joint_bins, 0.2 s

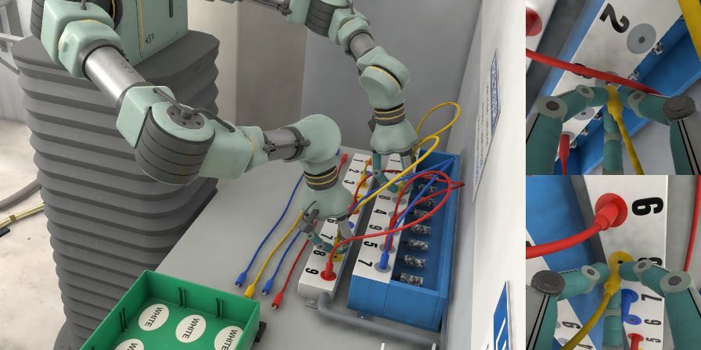R joints 73 35 -95 96 -140 77 86, 553 -149 69, 26 10 -96, -75 65 -13, 12, tips 0 -13 146, 13 7 146, -14 6 146. L joints 80 10 -95 68 -135 82 104, 645 29 123, 30 -3 -95, 40 91 10, 12, tips 0 14 146, 12 -7 146, -12 -7 146. Torso joints 464. Base. Camera 675 -996 730, -27 81 -52, 94 33 4

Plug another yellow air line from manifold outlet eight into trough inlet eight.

130 124 126 121 135 132 121 17 128 128 128 128 128 128 128 128 128 128 124 128 117 136 131 117 0 128 128 128 128 128 128 128 128 128 128 128 128 128
